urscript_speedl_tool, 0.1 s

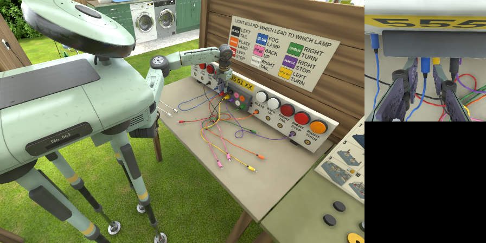R 259 615 973, 12 99 9, 59 0 -80, 24. Base. Camera 1559, -1 68 73, 100 1 0

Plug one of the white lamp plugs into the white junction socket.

speedl(in_tool([-0.094, -0.035, -0.093, -0.03, 0.00, 0.17]), a=5)
rq_move(204)
set_base([0.000, 0.000, 0.00])
